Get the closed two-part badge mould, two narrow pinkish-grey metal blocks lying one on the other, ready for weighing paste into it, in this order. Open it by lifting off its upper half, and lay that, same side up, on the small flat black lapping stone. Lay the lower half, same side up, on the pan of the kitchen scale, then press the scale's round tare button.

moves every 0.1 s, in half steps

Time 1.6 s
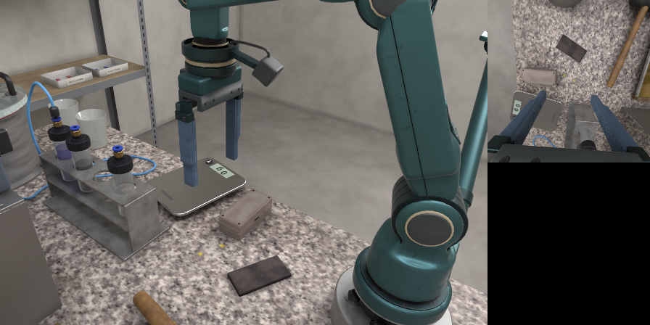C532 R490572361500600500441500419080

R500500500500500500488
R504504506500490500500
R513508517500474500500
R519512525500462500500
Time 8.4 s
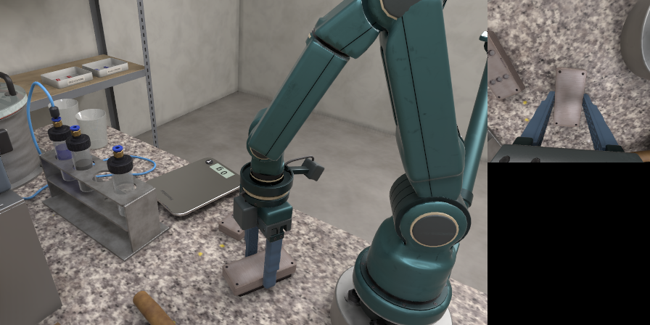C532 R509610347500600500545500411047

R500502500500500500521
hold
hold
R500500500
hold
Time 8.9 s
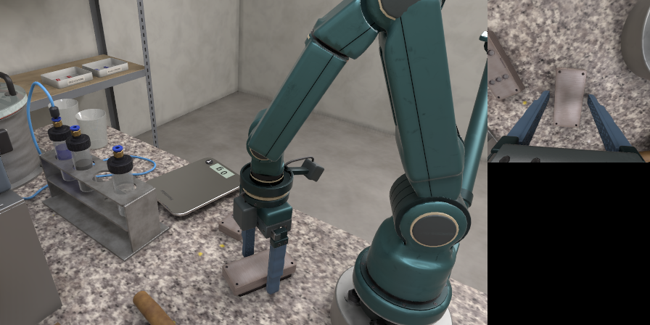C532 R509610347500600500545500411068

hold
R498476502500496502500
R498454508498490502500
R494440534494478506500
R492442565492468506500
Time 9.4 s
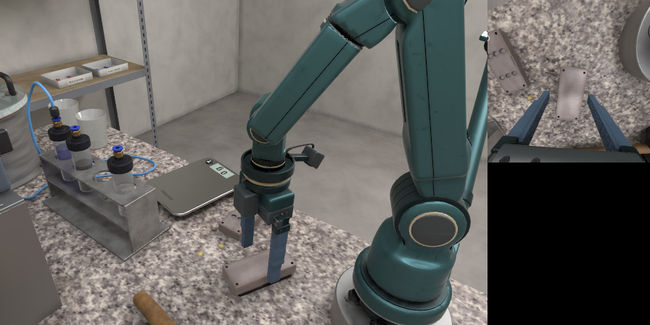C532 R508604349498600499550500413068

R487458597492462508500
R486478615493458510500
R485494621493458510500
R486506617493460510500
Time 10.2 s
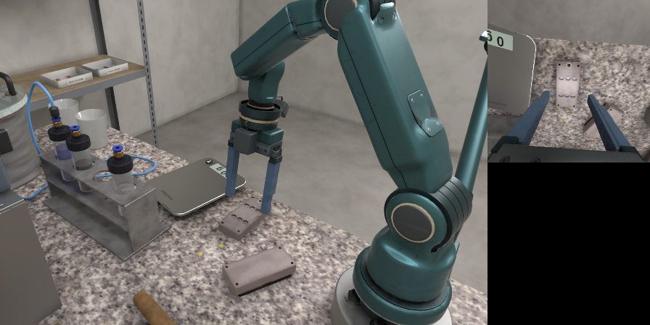C532 R504602380491599487580500440068

hold
hold
hold
R498516500
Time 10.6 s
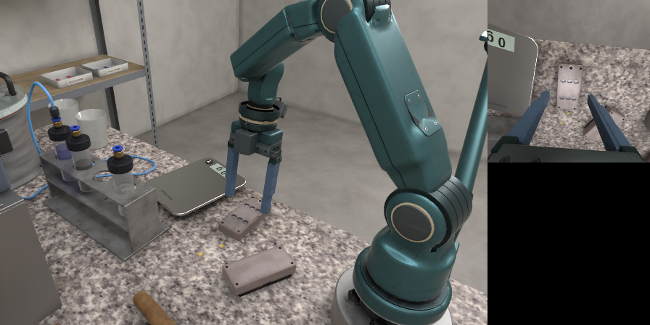C532 R504602380491599487581500441068

R498530500
R500540500
R500538500
R500532502
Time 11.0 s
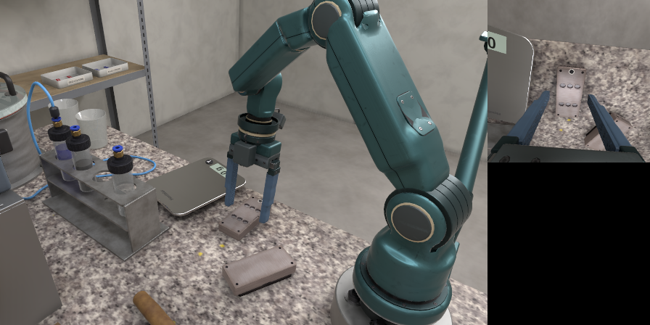C532 R504608380491599487581500441068

R500526500
R500516500
hold
hold
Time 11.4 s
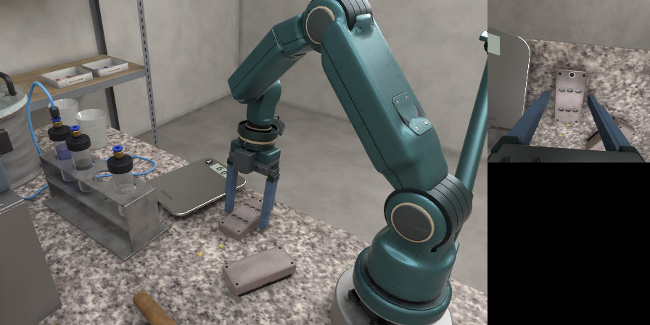C532 R504611380491599487581500441068

hold
R500500500500500500460
R500500500500500500460
R500500500500500500460
R500500500500500500490
R500498500500500500490
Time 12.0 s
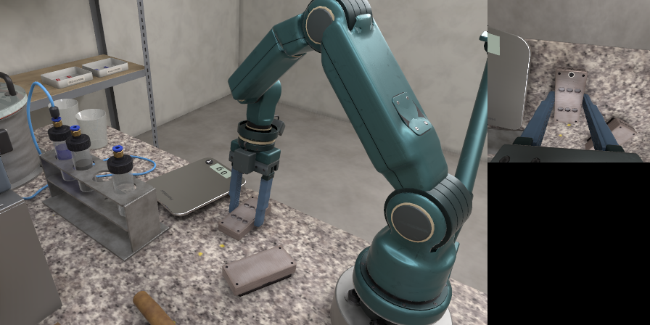C532 R504611380491599487581500441047

R500486500500506500490
R500472502500516500500
R498460502500528500500
R496456504500538500500
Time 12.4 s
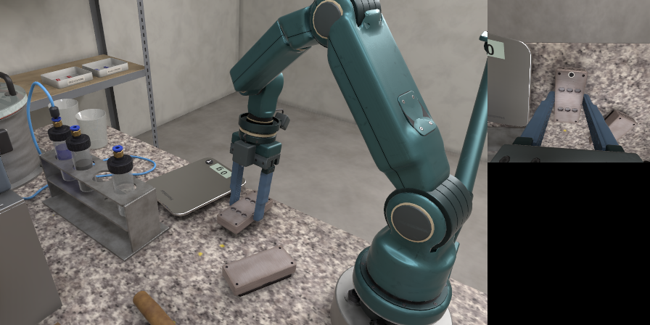C532 R504607381490599488574500433047

R492458506500544500500
R487460511500546500500
R481464513500548500500
R475470517500548500500
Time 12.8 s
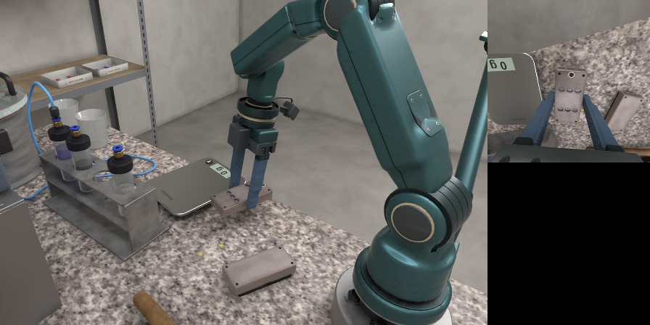C532 R501600382487599492553500415047

R471478520500548500500
R467486524500548502500
R465492524500548502500
R465494526500548500500
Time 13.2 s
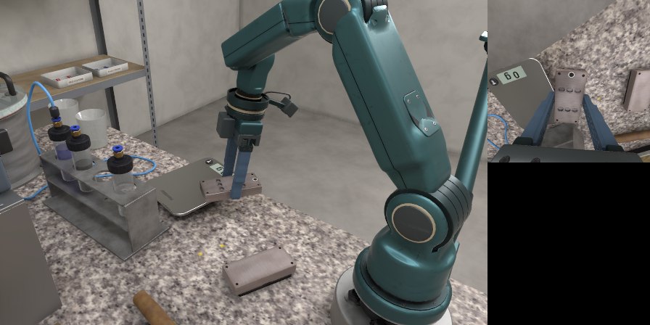C532 R496598386485599496526500404047

R463496526500546500500
R463498526500546500500
R465500526500548500500
R465500526500548500500
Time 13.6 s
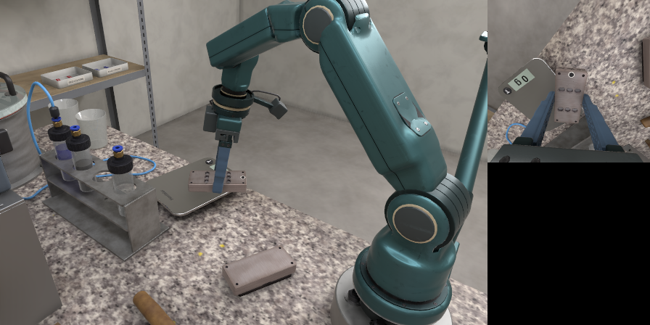C532 R489598390485599500499500400047

R465498526500548500500
R465498526500548502500
R465498526502548502500
R465498524502548500500
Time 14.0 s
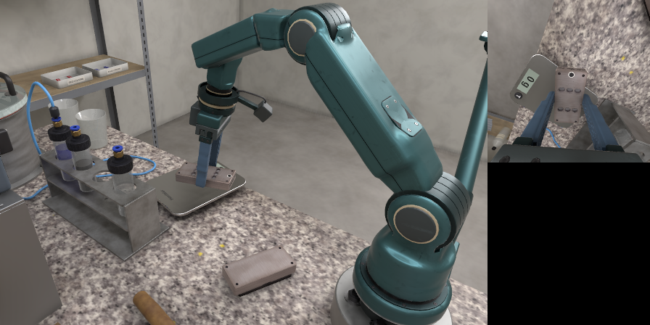C532 R483598395485599505470500404047

R465498524500548500500
R467500526500548500500
R467502526500548502500
R467506524500546500500
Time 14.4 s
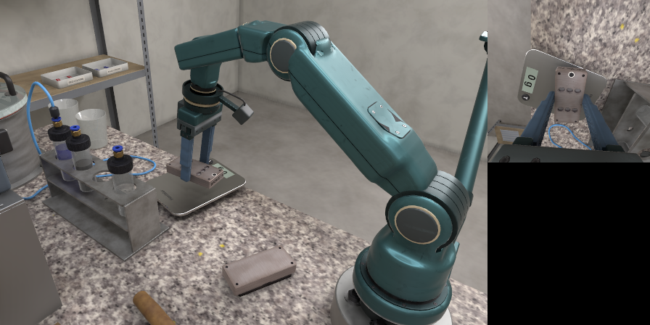C532 R478598399487599508445500417047

R471514522500548500500
R479520517500544500500
R487516511500532502500
R494508504
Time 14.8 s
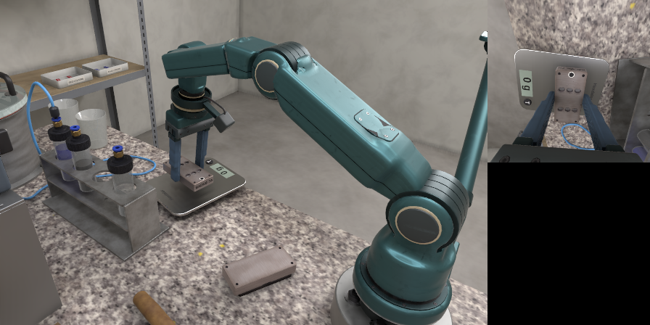C532 R474601402489599511427500432047

hold
hold
hold
R502510500
R502522498
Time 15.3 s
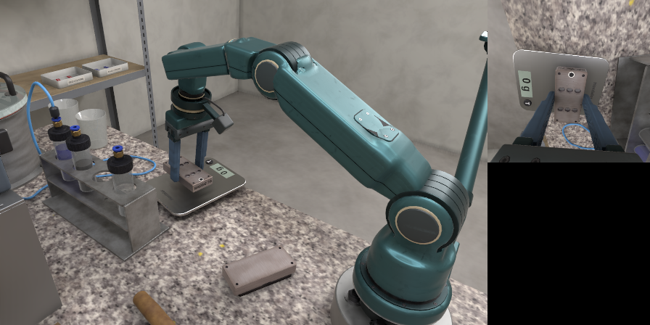C532 R474602402489599511426499433047

R502526498
R502524500
R500516500
R500512500
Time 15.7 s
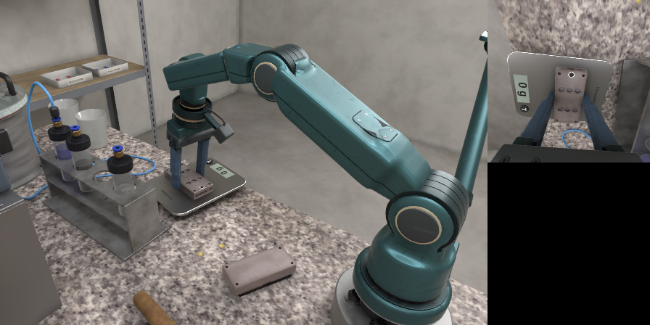C532 R474606401489599511426499433047

hold
hold
hold
R500500500500500500520
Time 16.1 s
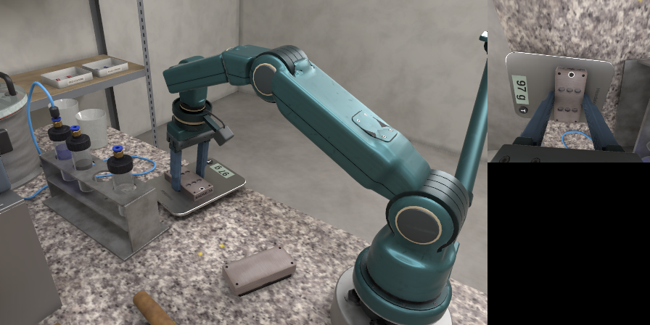C532 R474607401489599511426499433047

hold
hold
hold
hold
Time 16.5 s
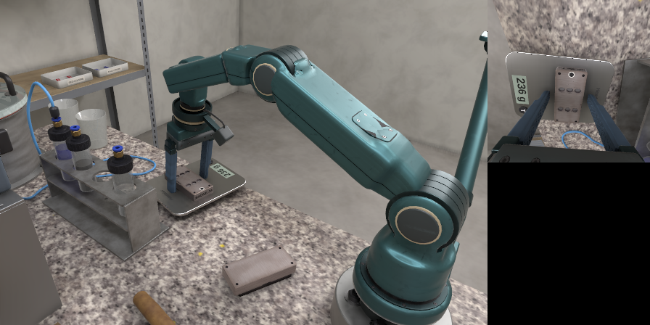C532 R474607401489599511426500433067

hold
R500478502502500502500
R503456510504500504500
R512444539508500508500
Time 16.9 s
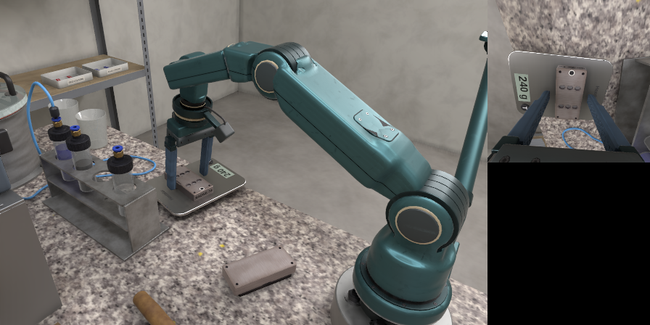C532 R474604402488599512426499433067

R524450571513500511500
R533468596517500513500
R536484606517500513500
R531502594515500511500
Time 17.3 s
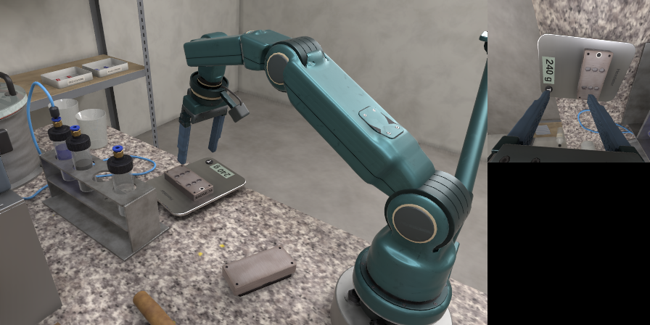C532 R479597416481596520426499432067

R524510575513500509500
R515512545
R507506522
hold
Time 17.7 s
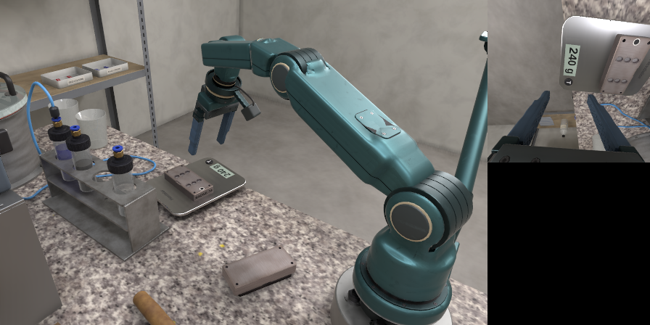C532 R482599426477594525426500432067

hold
hold
R500510500500500500460
R500520500500500500460
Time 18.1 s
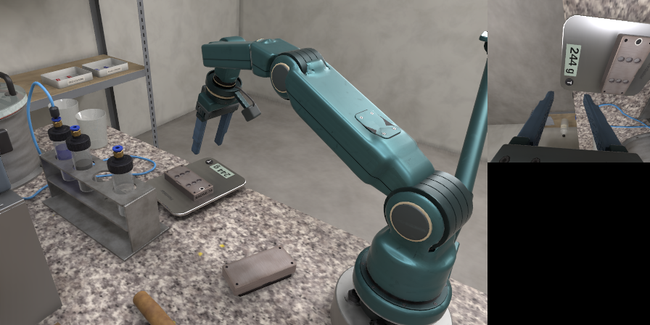C532 R482599426477594525426500432037

R500528500500500500460
R500530500500500500472
R500528500
R500526500
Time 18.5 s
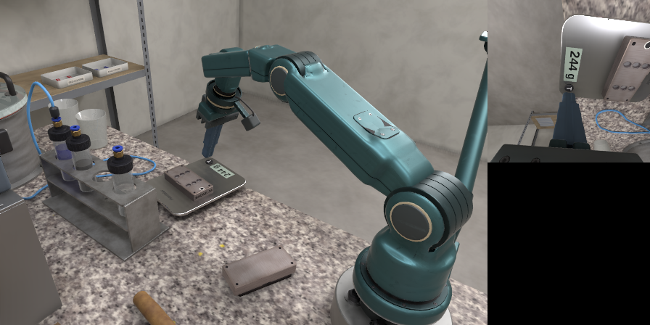C532 R482604426477594525426500432000

R500524500
R500520500
R500514500
hold
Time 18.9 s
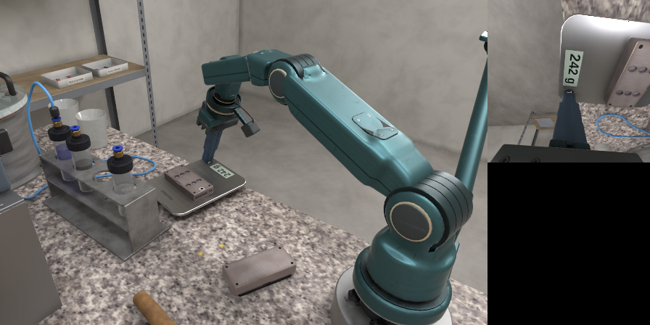C532 R482607426477594525426500432000

R500498500
R500486500
R500470500
R500458500
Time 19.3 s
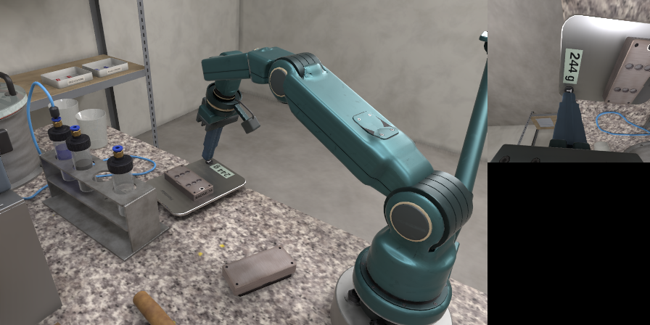C532 R482604426477594525426500432000

R500464500
hold
hold
hold
hold
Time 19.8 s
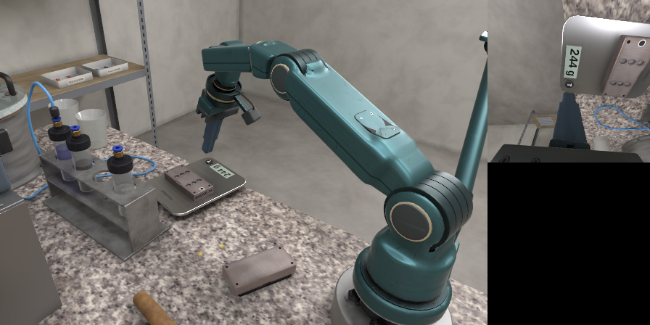C532 R482601426477594525426500432000

R507480490500500500540
R517458477500500500540
R526434463500500500540
R532424454500500500540
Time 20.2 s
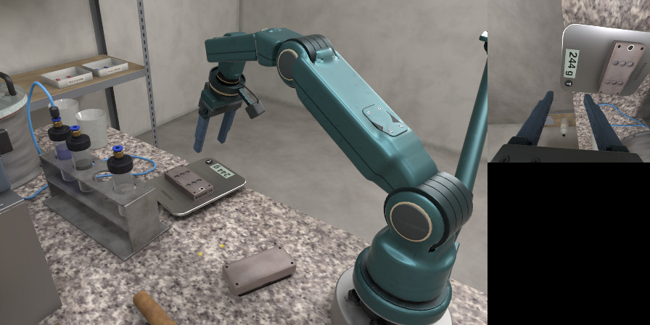C532 R484595423477594525426500432059

R530426454
R526438461
R517462475
R509482487
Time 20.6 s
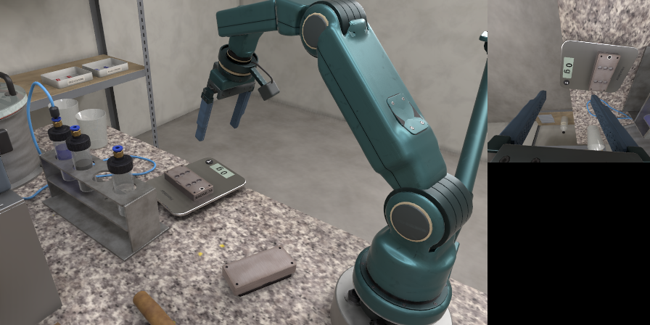C532 R489584416477594526426500432080

hold
hold
hold
hold
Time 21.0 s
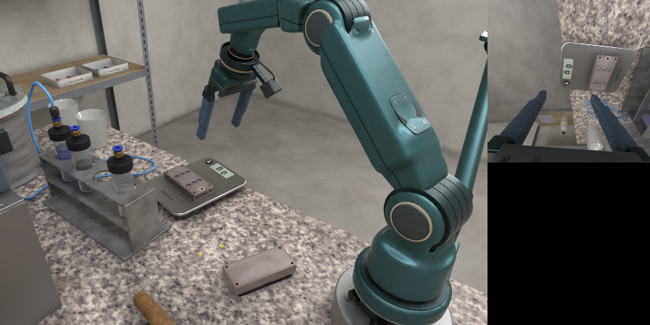C532 R489583416477594525426500432080

hold
hold
hold
hold
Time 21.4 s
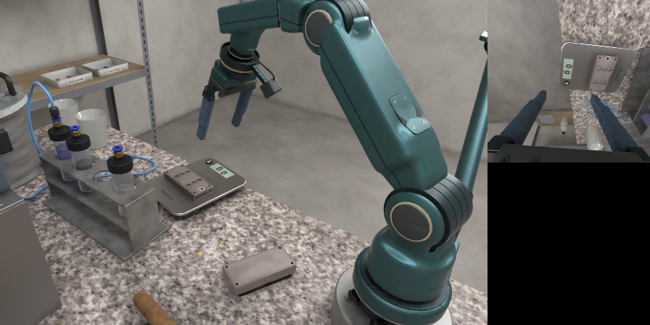C532 R489583416477594525426500432080

hold
hold
hold
hold
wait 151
done
